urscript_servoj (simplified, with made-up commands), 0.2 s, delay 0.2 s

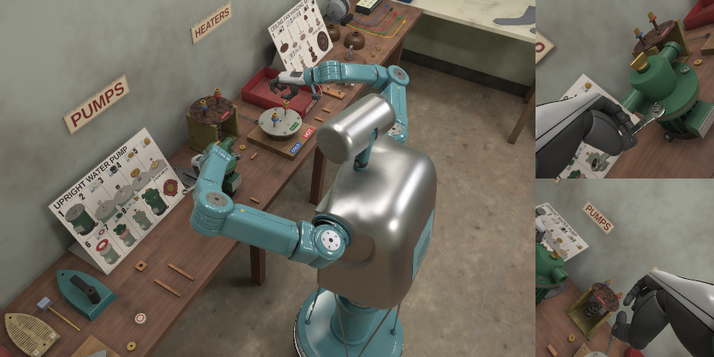R joints 104 74 -65 129 63 -65 48, 535 -270 334, 41 8 -91, 89 19 42, 5, tips 18 32 106, 18 62 108, 6 43 74. L joints 126 28 -118 98 72 -49 67, 614 97 184, 4 -1 -100, -97 25 -5, 8, tips 16 -34 124, 24 -57 125, 8 -57 125. Torso joints 214. Base. Camera -132 879 1347, 35 -57 -74, -85 -53 0
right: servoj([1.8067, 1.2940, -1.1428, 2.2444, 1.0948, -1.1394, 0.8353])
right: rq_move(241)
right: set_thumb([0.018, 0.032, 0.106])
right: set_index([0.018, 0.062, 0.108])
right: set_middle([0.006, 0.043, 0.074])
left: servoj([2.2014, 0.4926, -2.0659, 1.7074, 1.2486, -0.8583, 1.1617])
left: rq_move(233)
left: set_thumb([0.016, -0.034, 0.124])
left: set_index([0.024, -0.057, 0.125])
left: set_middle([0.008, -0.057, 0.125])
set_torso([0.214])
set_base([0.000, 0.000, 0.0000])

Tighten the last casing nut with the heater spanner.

right: rq_move(242)
right: set_thumb([0.018, 0.032, 0.107])
right: set_index([0.018, 0.061, 0.108])
right: set_middle([0.006, 0.043, 0.073])
left: servoj([2.2101, 0.5016, -2.0688, 1.7384, 1.2185, -0.8983, 1.2405])
left: rq_move(255)
left: set_thumb([0.019, -0.056, 0.116])
left: set_index([0.022, -0.048, 0.121])
left: set_middle([0.006, -0.048, 0.120])
